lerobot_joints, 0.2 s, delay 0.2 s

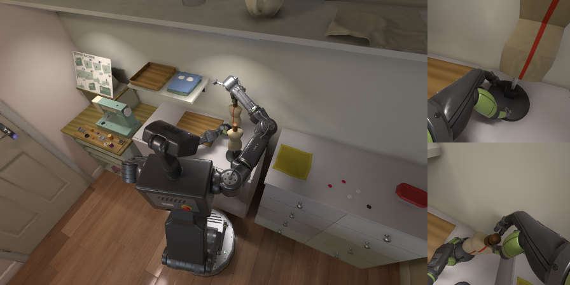R joints 94 28 -72 76 55 -93 59, 630 -178 318, 0 -1 -100, 95 -30 0, 28, tips 13 25 124, 24 69 126, 6 67 125, -10 41 57, -22 41 51. L joints 47 -1 -66 59 -1 -34 107, 618 -148 24, 25 -69 -67, -96 -26 -9, 61, tips 20 -10 125, 23 -86 125, 9 -86 125, -9 -41 65, -21 -40 58. Torso joints 478. Base. Camera -318 -268 1147, 58 16 -80, 17 -98 -7
{"right_j1.pos": 94.3, "right_j2.pos": 28.0, "right_j3.pos": -72.0, "right_j4.pos": 76.0, "right_j5.pos": 55.4, "right_j6.pos": -92.9, "right_j7.pos": 58.6, "right_grip.pos": 29, "right_thumb_x.pos": 13.3, "right_thumb_y.pos": 25.1, "right_thumb_z.pos": 124.2, "right_index_x.pos": 24.3, "right_index_y.pos": 69.2, "right_index_z.pos": 125.8, "right_middle_x.pos": 5.9, "right_middle_y.pos": 67.4, "right_middle_z.pos": 124.9, "right_ring_x.pos": -9.9, "right_ring_y.pos": 41.4, "right_ring_z.pos": 57.1, "right_little_x.pos": -22.0, "right_little_y.pos": 41.4, "right_little_z.pos": 51.4, "left_j1.pos": 47.2, "left_j2.pos": -1.3, "left_j3.pos": -66.0, "left_j4.pos": 58.5, "left_j5.pos": -0.9, "left_j6.pos": -33.9, "left_j7.pos": 107.2, "left_grip.pos": 64, "left_thumb_x.pos": 20.3, "left_thumb_y.pos": -9.9, "left_thumb_z.pos": 124.8, "left_index_x.pos": 23.2, "left_index_y.pos": -86.3, "left_index_z.pos": 125.4, "left_middle_x.pos": 9.0, "left_middle_y.pos": -85.7, "left_middle_z.pos": 124.5, "left_ring_x.pos": -9.5, "left_ring_y.pos": -40.7, "left_ring_z.pos": 64.6, "left_little_x.pos": -21.3, "left_little_y.pos": -39.6, "left_little_z.pos": 58.0, "t1.pos": 478.2, "forward.pos": 0.0, "left.pos": 0.0, "turn_left.pos": 0.0}

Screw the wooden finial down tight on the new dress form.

{"right_j1.pos": 92.0, "right_j2.pos": 32.9, "right_j3.pos": -68.3, "right_j4.pos": 75.6, "right_j5.pos": 66.4, "right_j6.pos": -80.9, "right_j7.pos": 30.8, "right_grip.pos": 31, "right_thumb_x.pos": 14.6, "right_thumb_y.pos": 24.5, "right_thumb_z.pos": 124.2, "right_index_x.pos": 23.4, "right_index_y.pos": 69.0, "right_index_z.pos": 125.5, "right_middle_x.pos": 5.9, "right_middle_y.pos": 69.4, "right_middle_z.pos": 124.9, "right_ring_x.pos": -9.9, "right_ring_y.pos": 40.9, "right_ring_z.pos": 62.8, "right_little_x.pos": -20.8, "right_little_y.pos": 39.0, "right_little_z.pos": 58.6, "left_j1.pos": 46.9, "left_j2.pos": -1.6, "left_j3.pos": -66.2, "left_j4.pos": 57.0, "left_j5.pos": -0.9, "left_j6.pos": -33.6, "left_j7.pos": 107.2, "left_grip.pos": 66, "left_thumb_x.pos": 14.6, "left_thumb_y.pos": -7.7, "left_thumb_z.pos": 124.7, "left_index_x.pos": 23.1, "left_index_y.pos": -85.8, "left_index_z.pos": 125.4, "left_middle_x.pos": 6.3, "left_middle_y.pos": -86.8, "left_middle_z.pos": 125.3, "left_ring_x.pos": -9.5, "left_ring_y.pos": -40.8, "left_ring_z.pos": 64.7, "left_little_x.pos": -20.7, "left_little_y.pos": -39.6, "left_little_z.pos": 57.4, "t1.pos": 478.7, "forward.pos": 0.0, "left.pos": 0.0, "turn_left.pos": 0.0}
